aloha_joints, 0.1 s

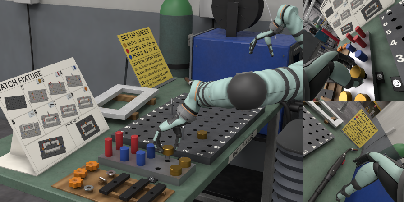R joints 19 59 31 122 112 -137 72, 407 -437 189, 0 0 -100, 100 -8 0, 81, tips 13 -10 103, 18 89 104, 3 90 105. L joints 50 93 -58 129 70 -86 122, 434 380 44, 0 -1 -100, -82 -57 0, 29, tips 12 -19 104, 19 -60 105, 4 -60 105. Torso joints 250. Base. Camera -166 1516 623, 48 -82 -32, -86 -50 0
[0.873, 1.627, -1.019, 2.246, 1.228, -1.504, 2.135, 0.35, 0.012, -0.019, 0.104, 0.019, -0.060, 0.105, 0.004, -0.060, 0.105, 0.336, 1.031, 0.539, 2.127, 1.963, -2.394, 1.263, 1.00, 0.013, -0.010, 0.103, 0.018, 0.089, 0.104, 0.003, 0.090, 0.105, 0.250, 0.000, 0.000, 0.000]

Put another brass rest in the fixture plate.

[0.886, 1.638, -1.011, 2.253, 1.255, -1.514, 2.130, 0.17, 0.014, -0.040, 0.098, 0.017, -0.044, 0.101, 0.004, -0.053, 0.103, 0.335, 1.031, 0.540, 2.127, 1.964, -2.394, 1.262, 1.00, 0.013, -0.010, 0.103, 0.018, 0.089, 0.104, 0.003, 0.090, 0.105, 0.250, 0.000, 0.000, 0.000]
